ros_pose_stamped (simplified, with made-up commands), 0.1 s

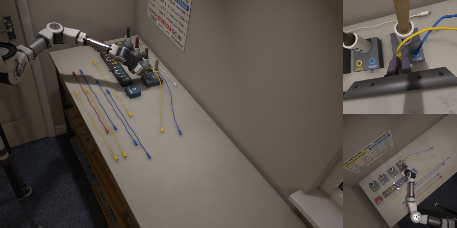R 947 36 904, 64 1 -77, 3 -100 1, 10. Base. Camera 228 -1294 2047, 42 59 -69, 86 -49 10
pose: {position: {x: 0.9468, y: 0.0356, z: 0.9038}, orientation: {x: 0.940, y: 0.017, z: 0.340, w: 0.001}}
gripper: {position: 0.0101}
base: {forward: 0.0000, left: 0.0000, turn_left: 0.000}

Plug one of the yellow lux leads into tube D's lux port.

pose: {position: {x: 0.9462, y: 0.0362, z: 0.9044}, orientation: {x: 0.942, y: 0.018, z: 0.335, w: 0.001}}
gripper: {position: 0.0000}
